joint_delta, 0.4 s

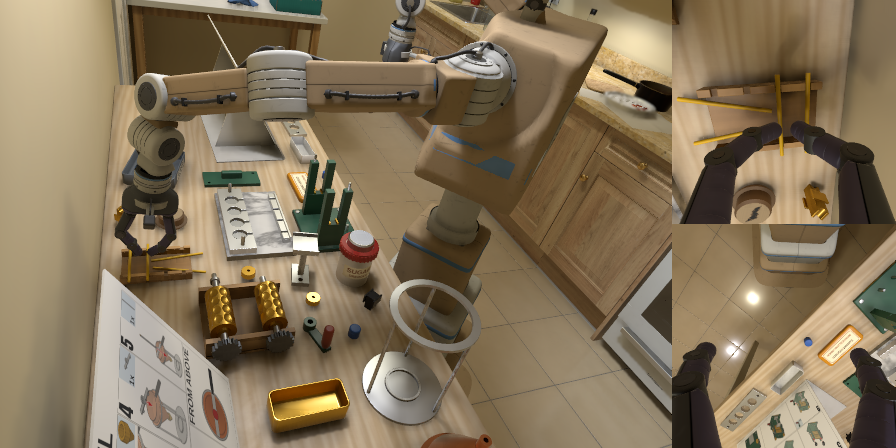R joints 123 -1 -99 110 -70 27 114, 280 -40 245, 0 0 -100, 0 100 0, 126, tips 0 -74 146, 0 74 147. L joints 90 53 -121 54 -60 11 -35, 429 581 49, 8 10 -99, 65 75 13, 7, tips 0 14 145, 0 -10 145. Torso joints 586. Base. Camera -139 1016 671, 33 -73 -59, -83 -52 18

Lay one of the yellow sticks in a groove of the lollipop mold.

L455482504472535505504495t500496501i500501502 B500500500
